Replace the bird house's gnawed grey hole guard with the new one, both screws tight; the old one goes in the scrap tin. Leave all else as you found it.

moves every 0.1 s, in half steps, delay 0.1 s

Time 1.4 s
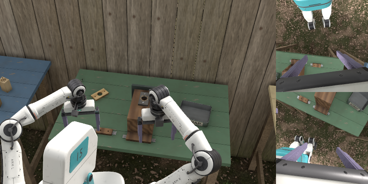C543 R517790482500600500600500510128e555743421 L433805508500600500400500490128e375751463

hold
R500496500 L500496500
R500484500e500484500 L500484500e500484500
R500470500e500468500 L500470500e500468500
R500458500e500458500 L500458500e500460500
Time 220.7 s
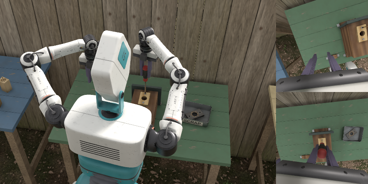C543 R508802602500600500587500450029e543751538 L438811598500600500595500470046e371750565

R502506499500566500500
R502506499498524501500
hold
hold
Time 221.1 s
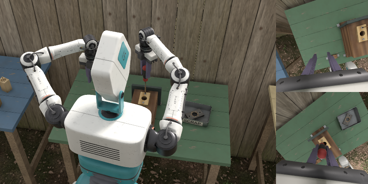C543 R508802602499600501561501421029e544750537 L438811598500600500595500470046e371750565

R502508499500506500500
R502512499500528500500
R502514499498552501500
R501516502497564499500
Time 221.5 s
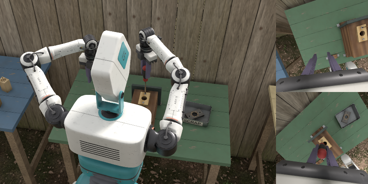C543 R508802602499600501544502410029e544750537 L438811598500600500595500470046e371750565

R501518502497566499500
R502520499498566501500
R504520499498566501500
R502520499498568501500
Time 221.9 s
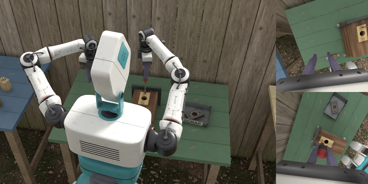C543 R508802602499600502497502400029e544749537 L438811598500600501595500470046e371750565

R502520499498568501500
R503522501496568501500
R503522501496566501500
R502522499497552499500
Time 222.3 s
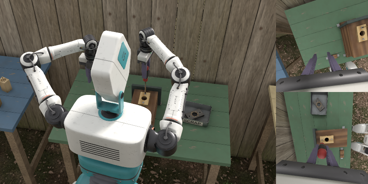C543 R508802602499600502451501413029e544749537 L438811598500600501595500470046e371750565

R502520499497536499500
R502520499496530501500
R503522501496528501500
R502522499496528501500
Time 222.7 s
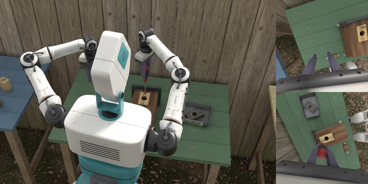C543 R508802602499600502435501424029e544749537 L438811598500600501595500470046e371750565

R501502502500496500500
hold
hold
hold
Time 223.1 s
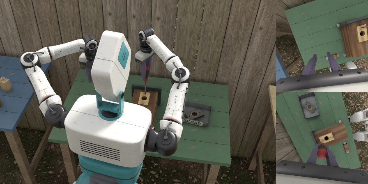C543 R508802602499600502437501423029e544749536 L438811598500600500595500470046e371750565

hold
R501486502
R500470500
R500454500
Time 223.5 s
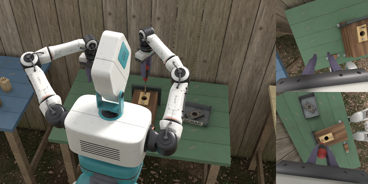C543 R508799602499600502436501423029e543747536 L438811598500600500595500470046e371750565

R500450500500506500500
R500468500500536500500
R500490500500568500500 L500502500500492500500
R500500500501582502500 L500502500500454500500
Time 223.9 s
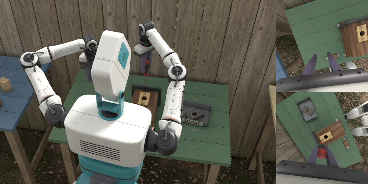C543 R508792602500600502423501436029e540744536 L438811598500600500596500471046e371750565

R500500500501586502500 L500500500500412500500
R500500500499586503500 L500500500500394500500
R500500500499584503500 L500500500500392500500e501486496
R500500500501584502500 L500500500500392500500
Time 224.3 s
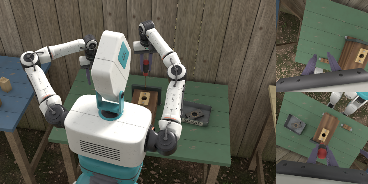C543 R508792602499600502400499496029e540743536 L438811598500600500594500535046e371749565

R499500498501580502500 L504498499499398498500
R499502496502550506500 L516492497497436497500
R498502492505516509500 L532484496496478493500
R500504485512502517500 L559472494492498488500
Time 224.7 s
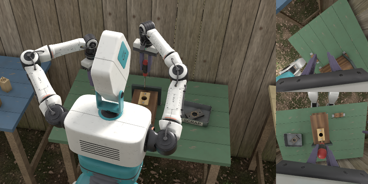C543 R507792601497600504409495541029e544742534 L442809598503600498558500582046e373746565

R498506480516500524500 L580462489486502483500e543484516
R497508476517498528500 L596456486485502480500
R496508474517498528500 L601452487485500478500
R493506473517500528500 L599452487484500476500
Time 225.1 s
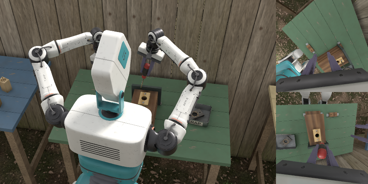C543 R507794597480597516412475539029e561744528 L459801595515598489558500581046e381743568

R493506473517500528500 L599452487484500476500
R496504474519498527500 L599452487485500478500
R496504474519498527500 L599452487485500478500
R495502472517498528500e561536441 L586464487488500481500
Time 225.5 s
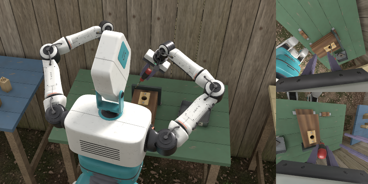C543 R506795591458585531421449533029e582754514 L484789592533591475559501581046e397743573

R495502472517498528500 L570480488491500484500
R496502474517500528500 L549502489494498489500
R497502478517500526500 L529520491
R498502482512498519500 L514522491499500498500
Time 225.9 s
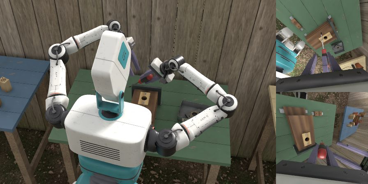C543 R505795585443571541432431526029e591760504 L495787590540587471558500581046e403744574

R498500488507498510500 L507516496
R498500494504500505500
hold
L500500500
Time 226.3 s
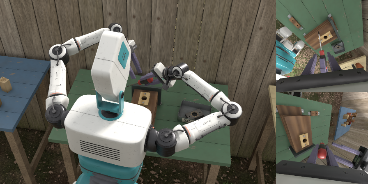C543 R504795583438564544438425521029e595766497 L496790589541587471558500581046e404746575

hold
hold
L503508497
L508516493
L513528489498500501500
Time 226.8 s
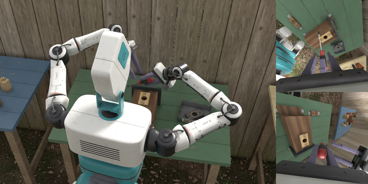C543 R504795583438565544437425521029e595765498 L497792588541587471558500581046e404747575

L517536486
L515534487
L513528489500498500460e504500501
L510520493500498500460e504498501
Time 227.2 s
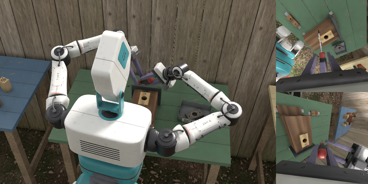C543 R504795583438565544437425521029e595765498 L501799586540587471558501582046e405748576

L505512496500500500460
L502506499500500500460
hold
hold
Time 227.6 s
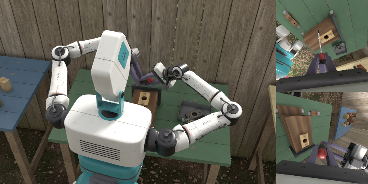C543 R505796583438565544437425522029e595765498 L501801585540587471558501582027e405749576

hold
hold
hold
R500498500500500500527
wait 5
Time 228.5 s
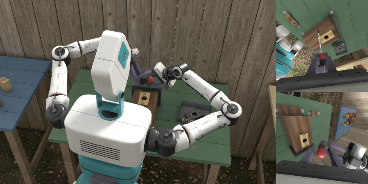C543 R505795583438565544437425521056e595765498 L501801585540587471558501582027e405749576

R505498496
R512488492
R524474484
R538462473
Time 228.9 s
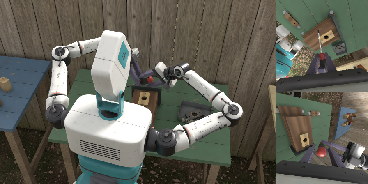C543 R507792581438565544437425522056e596765495 L501801585540587471558501582027e405749576

R550454465 L492502502502502499500
R559452462499500498500 L482510510504506501500
R569458461496500493500 L463522522509512501500
R580470462493500490500 L441534538513516502500
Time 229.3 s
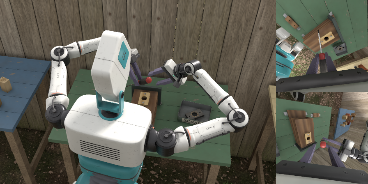C543 R521782573440566544436427522056e600763484 L497803588539588472562498579027e403750576

R592480465489500487500 L427542546518520503500
R599486462486500483500 L420546551520524502500
R600486464486500483500 L417548549520524504500
R596488465488500483500e500486481 L417548549518524505500
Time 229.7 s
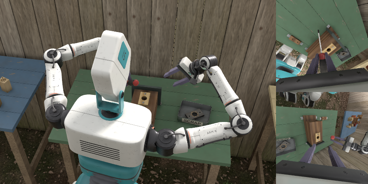C543 R542778565447576538428436528056e601762477 L480814598533592479574489566027e392754575

R581490470489500487500e500486485 L418548551518526505500
R557494480493500490500 L418548551516526505500
R532498490496500493500 L418546551517524507500
R511500496497500497500 L418546551519524507500
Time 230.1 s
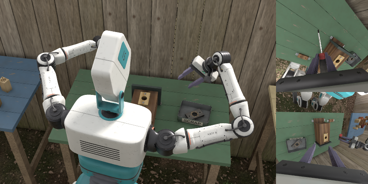C543 R555777560453582534424443531056e601761475 L462824610526596486586484549027e384759574

R502500499 L418546551517526507500
L418546551517526507500
L418548551515526508500e474514490
L418546551515526508500e479514492
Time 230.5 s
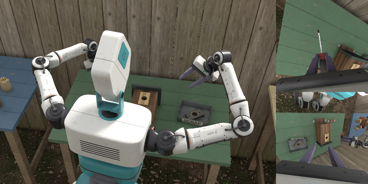C543 R555776560453582533423444531056e601760475 L443835621519598493595484528027e378763572

L418546551515526508500e481516493
L418546551515526508500e484516495
L418546551516526510500
L418546551514526510500
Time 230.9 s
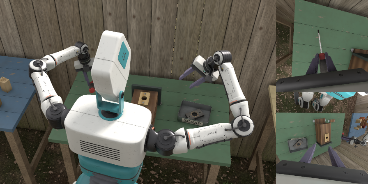C543 R555777560453582533423444531056e601760475 L425845633512599501599488507027e374767571

L418546551514526510500
L418546551512526513500
L425548547512524511500
L439554540511522509500
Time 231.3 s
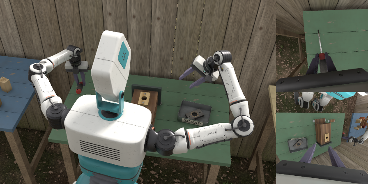C543 R555777560453582533423444531056e601760475 L407856644505600508599496487027e374773571

L457558528508516506500
L478558515503508503500
L492550507503502501500
L499534503503500501500
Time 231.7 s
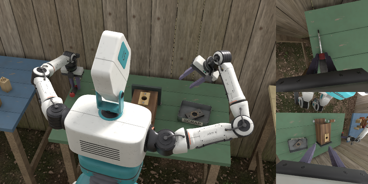C543 R555777560453582533423444531056e601760475 L400869648503599511598500479027e376779572

L500518500
L502508499
L499508498500500500519
hold
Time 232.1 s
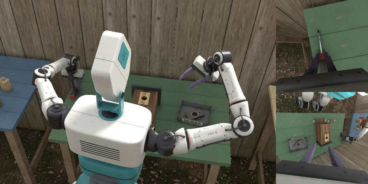C543 R555776560453582533423444531056e601760475 L400870648502599512598500479027e376780572

hold
hold
hold
hold
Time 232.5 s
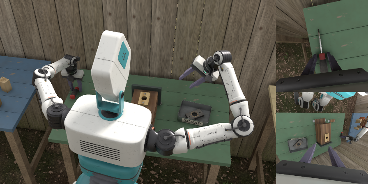C543 R555777560453582533423444531056e601760475 L400871648502599512598500479046e376780572

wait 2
L500480500
L500462500
L500456500
L500456500498500501540
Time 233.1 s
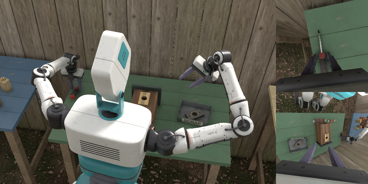C543 R555777560453582533423444531056e601760475 L400866648502599512598500479046e375777571

L502438499498500501540
L501416497500500500540
L501406483500500500540e474452483
L502408466500500500523e462452474
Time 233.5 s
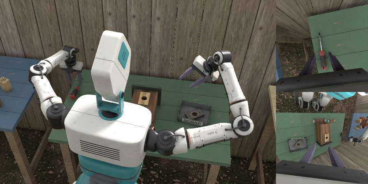C543 R555777560453582533423444531056e601760475 L401851647502599512598500479077e371769569

L505412448
L505418436
L505424431
L505432436
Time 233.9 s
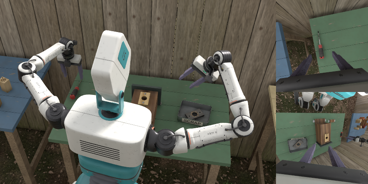C543 R555777560453582533423444531056e601760475 L401831635502599513598501479090e360762561

L503448451
L503466470
L501486485
hold
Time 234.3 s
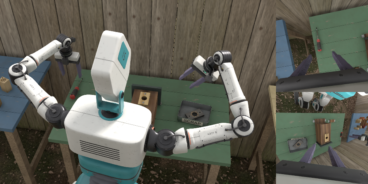C543 R555777560453582533423444531056e601760475 L402821626502599513598501479090e356760557

hold
hold
hold
hold
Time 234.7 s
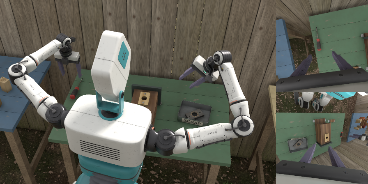C543 R555777560453582533423444531056e601760475 L402821626502599512598500479090e356760557

hold
hold
hold
hold
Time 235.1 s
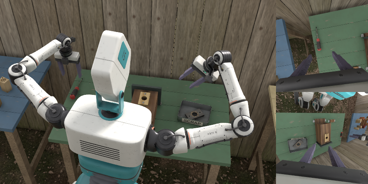C543 R555777560453582533423444531056e601760475 L402821626502599512598500479090e356760557

hold
hold
hold
hold
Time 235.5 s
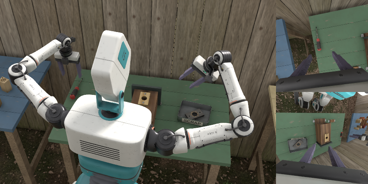C543 R555777560453582533423444531056e601760475 L402821626502599512598500479090e356760557

done
